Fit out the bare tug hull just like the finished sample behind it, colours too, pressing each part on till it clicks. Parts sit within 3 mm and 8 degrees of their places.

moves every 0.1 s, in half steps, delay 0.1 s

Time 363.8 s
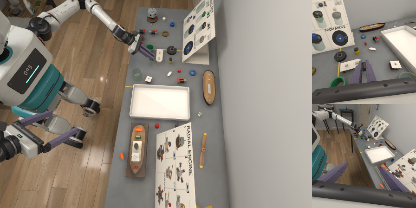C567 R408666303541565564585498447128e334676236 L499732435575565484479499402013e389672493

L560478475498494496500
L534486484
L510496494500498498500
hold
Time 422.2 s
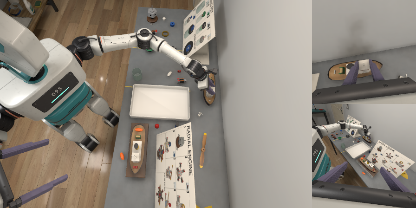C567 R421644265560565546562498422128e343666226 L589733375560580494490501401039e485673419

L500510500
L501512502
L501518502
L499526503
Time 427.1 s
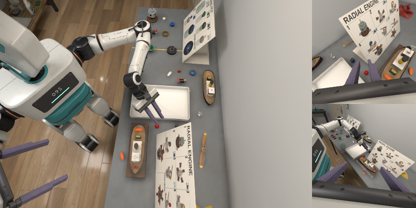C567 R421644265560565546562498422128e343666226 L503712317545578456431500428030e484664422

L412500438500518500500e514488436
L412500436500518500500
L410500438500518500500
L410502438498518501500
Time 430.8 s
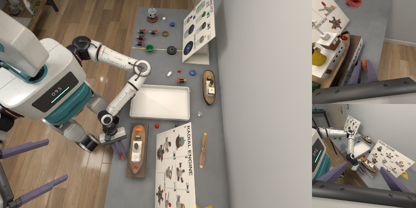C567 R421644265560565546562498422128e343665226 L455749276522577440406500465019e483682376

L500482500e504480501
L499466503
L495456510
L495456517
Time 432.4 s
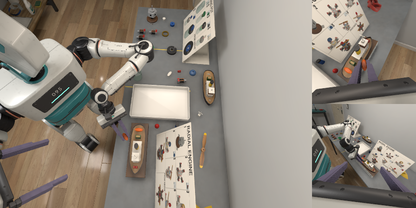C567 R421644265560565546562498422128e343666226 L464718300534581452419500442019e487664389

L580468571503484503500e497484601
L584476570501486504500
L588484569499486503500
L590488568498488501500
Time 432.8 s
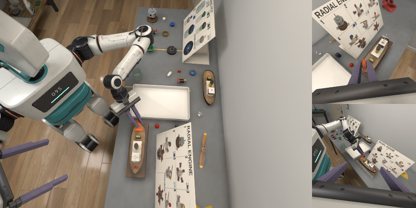C567 R421644265560565546562498422128e343666226 L482711315537582457426498433019e486661411

L589492566498488501500
L589496566499488498500
L590498568499488496500
L588500571497488497500
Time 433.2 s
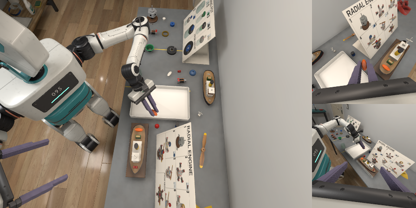C567 R421644265560565546562498422128e343666226 L502710330541582459432497427019e481664430

L587502571497488497500
L585504572498486494500
L585504574498486494500
L584504576498486494500
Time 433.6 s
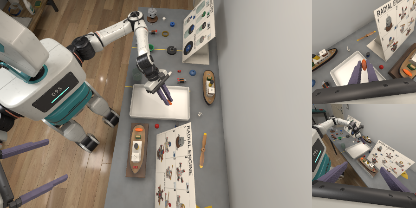C567 R421644265560565546562498422128e343666226 L521710345547579461439497421019e474667443

L583506579500484494500
L581508580499482492500
L581510580499482492500
L580512582500482494500
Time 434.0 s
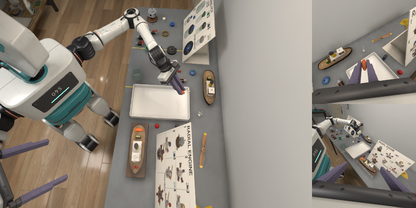C567 R421644265560565546562498422128e343666226 L540712362554577466449499414019e468668450

L578514583500480494500
L577516581500480494500
L575518582502480493500
L575522582502478495500
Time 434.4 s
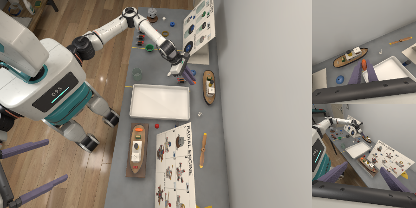C567 R421644265560565546562498422128e343666226 L555715378561575473460500408019e466669453

L577526581501478497500
Re501500502 L576530577502480499500e517496483
L576536573500480500500e525498474
L576540566499480503500e532504465
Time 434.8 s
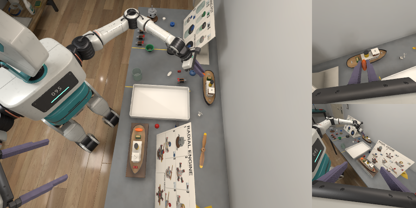C567 R421644265560565546562498422128e343666226 L574721397566574485476501403019e468669451

L571546558499484504500e538508457
L564542550499486504500
L546542535499488504500
L528542520
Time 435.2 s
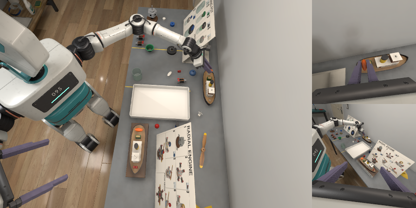C567 R421644265560565546562498422128e344666226 L589731410564576492488500401019e475671442

L515534507
L504522501
L499512498500498500500
hold
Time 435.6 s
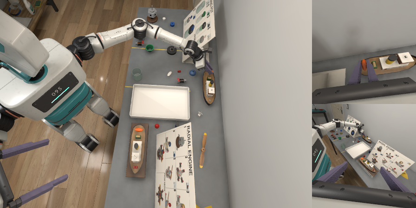C567 R421644265560565546562498422128e344666226 L592737412564577493490500401019e478673437

hold
hold
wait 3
L500506500
L500514500
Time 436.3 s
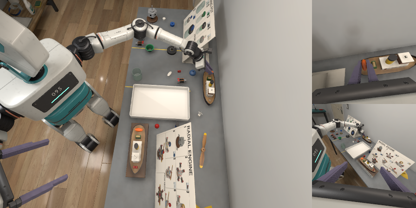C567 R421644265560565546562498422128e344666226 L592738411564577494490500400019e478673437

L500516500
L498514501
L498512501
L500510500
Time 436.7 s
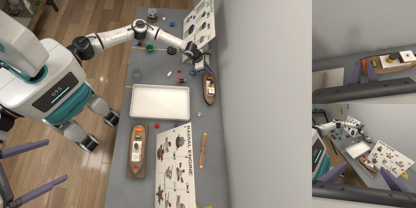C567 R421644265560565546562498422128e344666226 L592741411564577494490500400019e478674436

L500510500
L500510500
L498518501501500502500
L500526500
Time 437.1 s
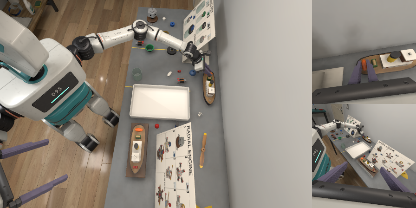C567 R421644265560565546562498422128e344666226 L592743411564577494490500400019e478675436

L498532501
L498536501
L498536501
L498532501502500506500
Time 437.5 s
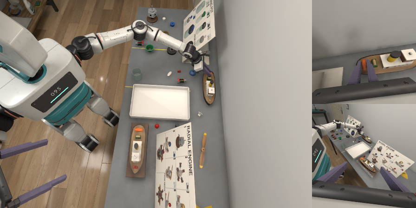C567 R420644264561565546562498422128e344666226 L592743411565575494491500400019e478676436

L498516501
L498500501
L497492499
L499488498
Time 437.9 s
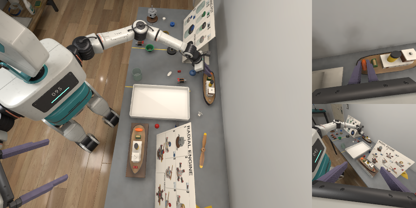C567 R421645265560565546562498422128e344666226 L592744411564577494491500400019e478675436

hold
hold
hold
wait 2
L500500500
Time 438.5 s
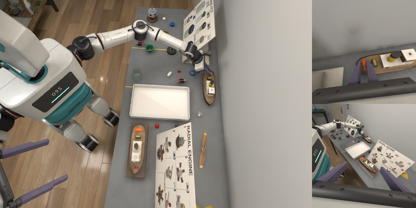C567 R421644265560565546562498422128e344666226 L592743411563577495491501400019e478675436

L500504500499500498510
L500504500499500498507
hold
L498500501
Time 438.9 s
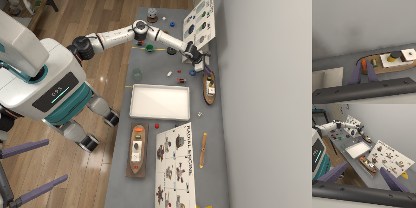C567 R421644265560565546562498422128e344666226 L592743411564577494490500400019e478675436

hold
hold
hold
hold
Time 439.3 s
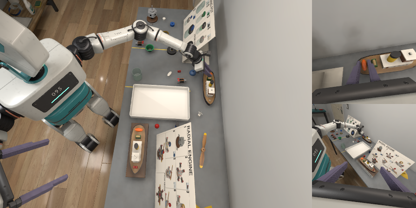C567 R421644265560565546562498422128e344666226 L592743411564577494491500400026e478675436

L498498501
L492484501
L484470502
L472466504500498500500
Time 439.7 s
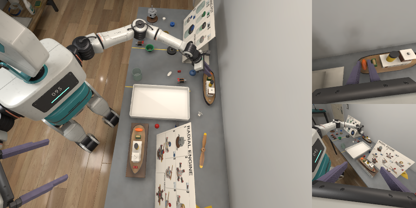C567 R421644265560565546562498422128e344666226 L590741412564577494491501400026e477675437

L458470506500496500500
L446478508500494500500
L434486511500492500508
L420490513500490500500
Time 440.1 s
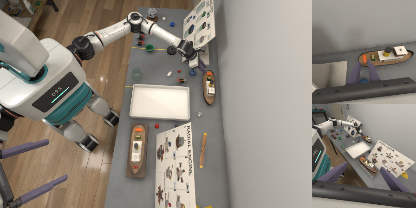C567 R421644265560565546562498422128e344666226 L580735413565576497494501400026e471672447

L410490515498488501500
L403496515498488501500
L402502515500488500500
L405506514501488502500
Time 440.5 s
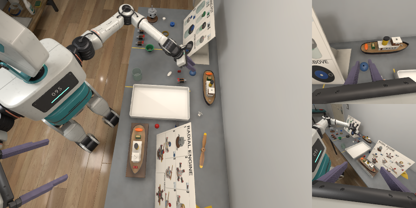C567 R421644265560565546562498422128e344666226 L560733417565576502503500400034e459670459

L410510510499488503500e452498532
Re496498499 L422512508499490503500e459500527
L439510509499492504500e467500520
L458506506e479500512
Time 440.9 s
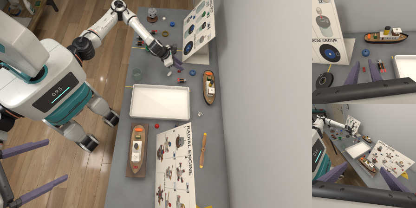C567 R421644265560565546562498422128e344666226 L542734419565576507511500401034e448669467

L473506503501498502500
L488504502
hold
hold
